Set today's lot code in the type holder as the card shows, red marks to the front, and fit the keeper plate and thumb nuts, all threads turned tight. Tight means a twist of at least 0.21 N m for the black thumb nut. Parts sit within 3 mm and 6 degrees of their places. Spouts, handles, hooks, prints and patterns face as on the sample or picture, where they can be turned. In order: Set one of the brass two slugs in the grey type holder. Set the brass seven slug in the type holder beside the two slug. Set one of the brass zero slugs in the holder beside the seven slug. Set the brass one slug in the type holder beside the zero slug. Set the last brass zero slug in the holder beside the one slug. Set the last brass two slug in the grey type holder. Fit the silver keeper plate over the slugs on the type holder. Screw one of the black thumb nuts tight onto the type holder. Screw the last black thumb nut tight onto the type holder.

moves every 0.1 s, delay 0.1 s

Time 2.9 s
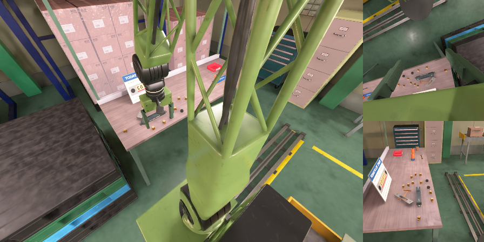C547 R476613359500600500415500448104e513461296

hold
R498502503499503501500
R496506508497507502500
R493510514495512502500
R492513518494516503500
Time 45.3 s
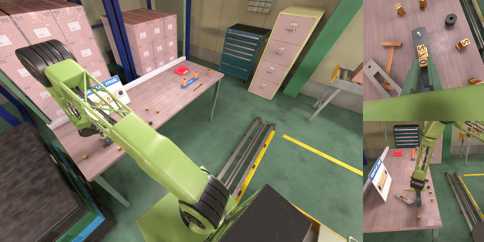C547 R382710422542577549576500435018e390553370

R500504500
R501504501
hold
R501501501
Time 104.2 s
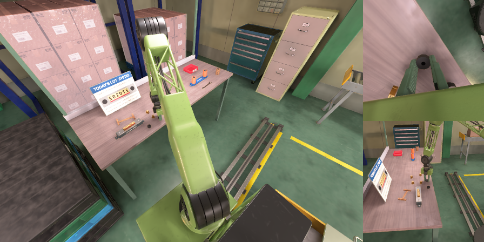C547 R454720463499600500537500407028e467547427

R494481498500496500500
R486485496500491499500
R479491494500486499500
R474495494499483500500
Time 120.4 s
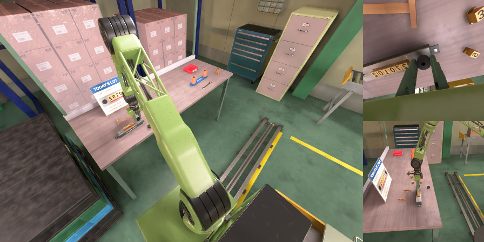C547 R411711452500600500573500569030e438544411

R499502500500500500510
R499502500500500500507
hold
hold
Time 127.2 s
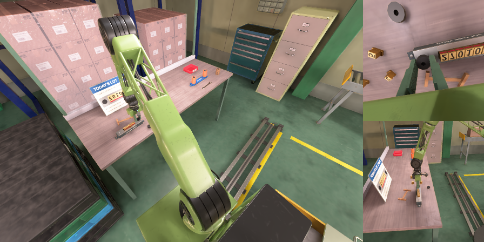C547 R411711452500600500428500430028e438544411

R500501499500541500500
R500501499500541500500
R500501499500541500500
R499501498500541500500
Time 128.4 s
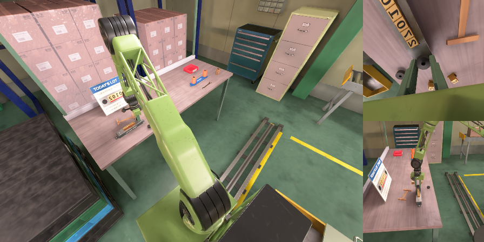C547 R412712452500600500457500590028e438544411

R498502499500540500500
R498502499500540500500
R498502499500541500500
R498502499500541500500
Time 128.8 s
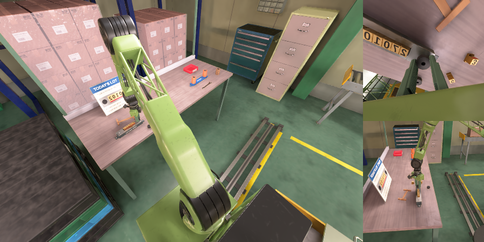C547 R411712452500600500509500600028e438544411

R498502499500541500500
R498502499500541500500
R498502500500537500500
R498502500500522500500
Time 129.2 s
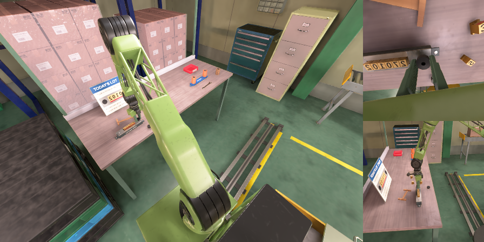C547 R411712452500600500564500577028e438544411

hold
hold
R498502500500500500510
R498502500500500500509
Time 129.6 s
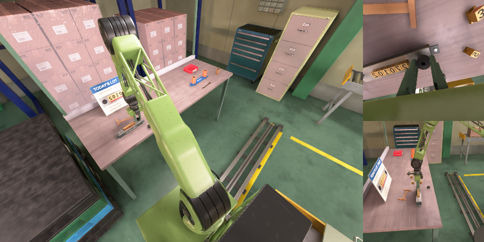C547 R411712452500600500573500568028e438544411

hold
hold
R501499500
R501500500500489500500
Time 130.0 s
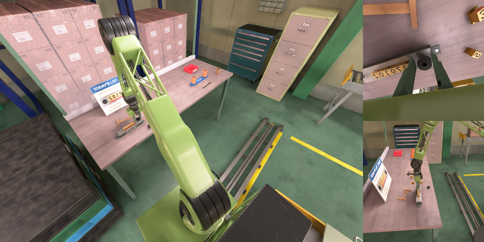C547 R411712452500600500573500568037e438544411

R500500500500473500500
R500500500500462500500
R500500500500459500500
R500500500500460500500
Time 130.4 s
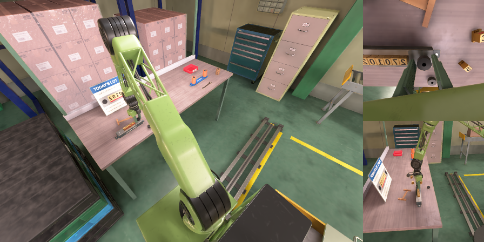C547 R411712452500600500532500595037e438544411

R500500500500460500500
R500500500500459500500
R500500500500459500500
R500500500500459500500
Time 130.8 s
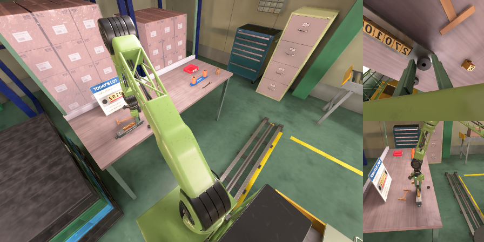C547 R411712452500600500480500598037e438544411

R500500500500460500500
R500499500500460500500
R500500500500459500500
R500500500500459500500
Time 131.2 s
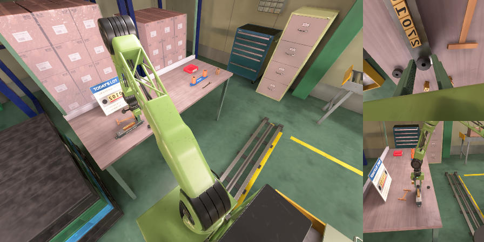C547 R411712452500600500423500564037e438544411

R500500500499460500500
R500500500500460500500
R500500500500459500500
R500500500500459500500
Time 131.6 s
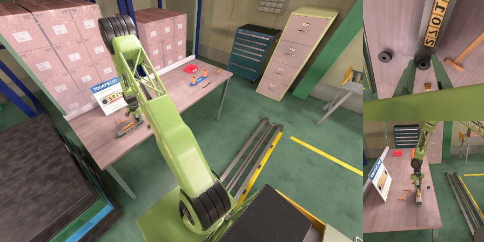C547 R411712452500600500401500516037e438544411

R500500500500459500500
R500500500500459500500
R500500500500460500500
R500500500500460500500
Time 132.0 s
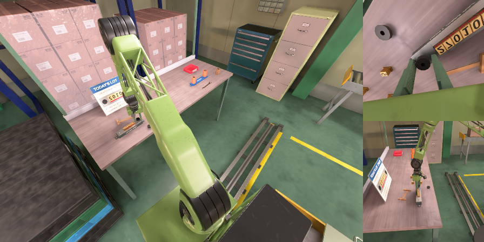C547 R411712452500600500410500457037e438544411

R500500500500459500500
R500499500500459500500
R500499500500459500500
R500500500500460500500
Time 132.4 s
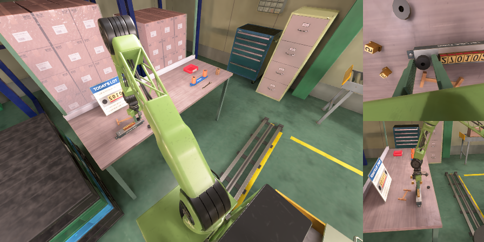C547 R411712452500600500450500413037e438544411

R500500500500460500500
R500500500500459500500
R500500500500459500500
R500500500500459500500
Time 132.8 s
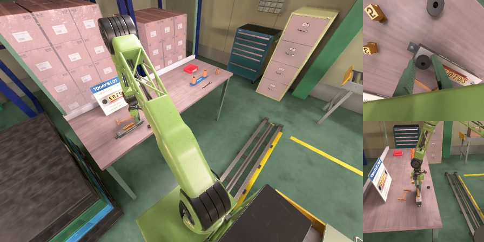C547 R411712452500600500516500401037e438544411

R500500500500460500500
R500500500500460500500
R500500500500459500500
R500500500500459500500
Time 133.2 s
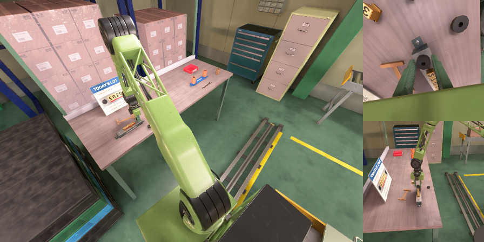C547 R411712452500600500564500423037e438544411

R500499500500460500500
R500500500500460500500
R500500500500459500500
R500500500500464501500
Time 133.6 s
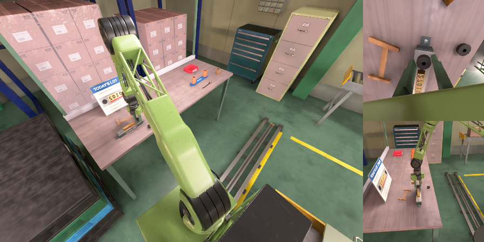C547 R411712452500600500596500473037e438544411

R500500500500479501500
R500500500
hold
R500500500500501500484
